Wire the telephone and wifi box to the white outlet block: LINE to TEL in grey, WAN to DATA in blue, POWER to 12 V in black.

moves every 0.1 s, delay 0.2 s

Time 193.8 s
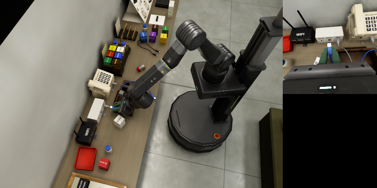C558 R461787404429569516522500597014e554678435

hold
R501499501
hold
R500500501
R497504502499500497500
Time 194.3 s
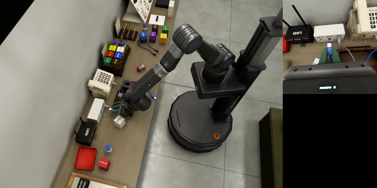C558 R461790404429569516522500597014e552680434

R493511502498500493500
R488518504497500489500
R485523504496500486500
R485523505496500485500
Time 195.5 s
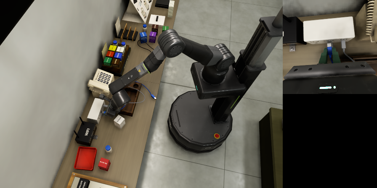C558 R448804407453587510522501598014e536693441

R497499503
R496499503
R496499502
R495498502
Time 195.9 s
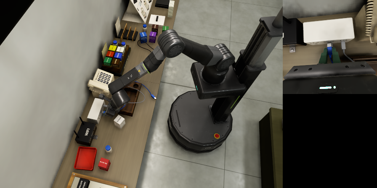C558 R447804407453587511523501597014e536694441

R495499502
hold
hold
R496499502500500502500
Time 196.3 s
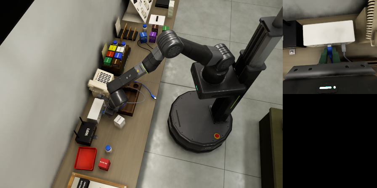C558 R446804408453588511523501597014e535695442

R493499503
R491499503501500502500
R492499503
R491499503
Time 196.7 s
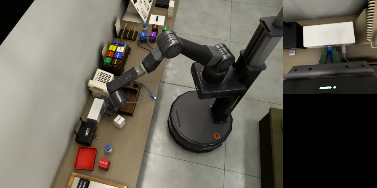C558 R444804408452587511523501597014e535695442

hold
hold
R495499502
R498499501
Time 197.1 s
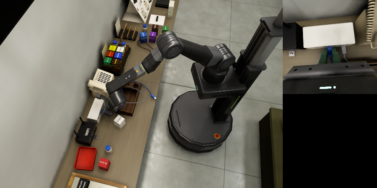C558 R444804408453587512524500597014e534696441

R500499501499500501500
R502500501
hold
hold
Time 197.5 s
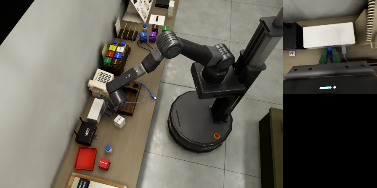C558 R444804408452587511523501597014e534695442

R502499501500500499510
hold
hold
hold
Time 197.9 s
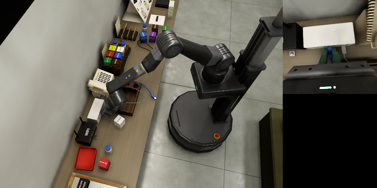C558 R444804408453587511523501597019e535695442

R501499501
hold
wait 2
R505490499500499501500
R509480499501498502500
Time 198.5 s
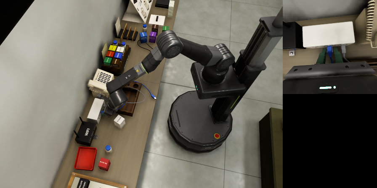C558 R445805408453587511523501597024e535695442

R514470500503496505500
R516467501504493507494
R514472502506489508500
R510482505508487509500
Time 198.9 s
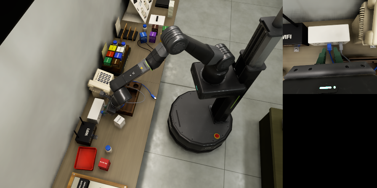C558 R450793408446584511517498599024e542685442

R508489506509487509500
R508491506509487509500
R509492507508486508500
R510493508508485507500
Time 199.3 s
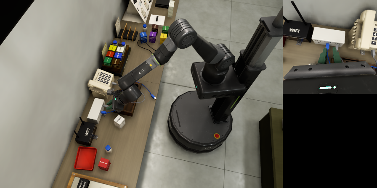C558 R454788410434574509498487599018e549679443

R511495509507484506500
R512496509506483505500
R517496512502483504500
R524495516498483503500
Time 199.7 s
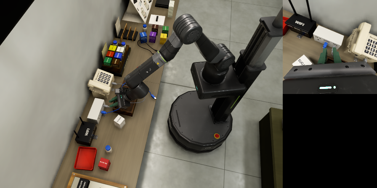C558 R458785413426567499476475594018e554674446

R529494519494484501500
R533495521491485500500
R533495521490485501500
R532495519491484502500
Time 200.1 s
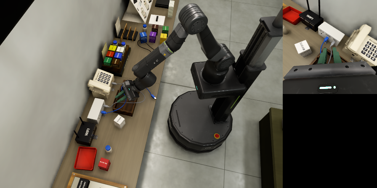C558 R470783421427564476454481587018e560666456

R527496515495483502500
R521497511499483503500
R516498509502483503500
R513498508504482503500
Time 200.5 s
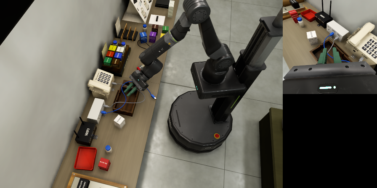C558 R482782427434559453434485574018e563663466

R513498506505482502500
R513499506505482501500
R513499506505483501500
R513499507506483501500
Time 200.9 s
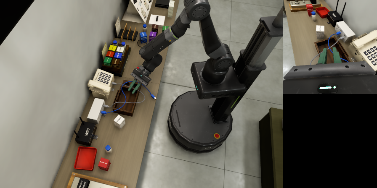C558 R487781430447561441417479552018e564662469

R513499507506482500500
R513499506506482499500
R513499506506483498500
R513499507506483498500
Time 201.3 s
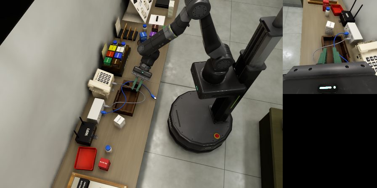C558 R493781433464566434407475526018e564662470

R513499508507483498500
R513500508507483498500
R513500507507484498500
R513501507508484497500
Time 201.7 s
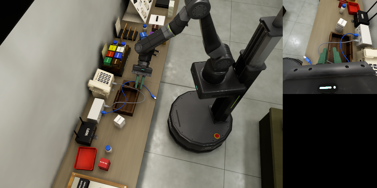C558 R498781437484574434403477499018e564662470

R514501507508483497500
R513502508508483497500
R513502508508484496500
R513503508507484496500
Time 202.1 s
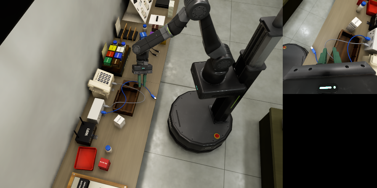C558 R504782440503581442405483472018e563663468

R514505508507484497500
R514507508508483497500
R515510507507483496500
R515516506506484497500
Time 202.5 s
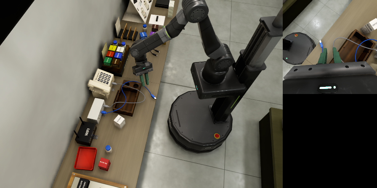C558 R509784444520587454415493448018e561664466

R514527503504487498500
R513535499502491498500
R510531497501495499500
R506521498
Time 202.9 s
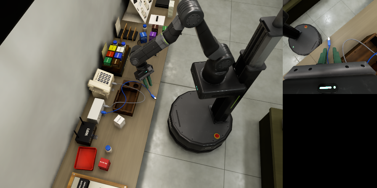C558 R515795445532588465427500432018e553670462

R504510499
hold
hold
hold
